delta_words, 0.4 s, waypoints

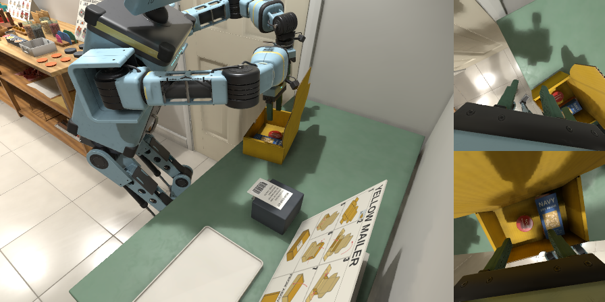R 180 585 944, 7 100 -5, -51 -1 -86, 74. L 238 521 1134, 11 99 0, 27 -3 -96, 45. Base. Camera 715, 0 64 77, 100 0 0

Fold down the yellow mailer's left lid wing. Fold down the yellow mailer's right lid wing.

R left 44 up 55 near 78 cw 35 L right 30 up 39 near 22 tipnear 1 ccw 30 tipleft 4
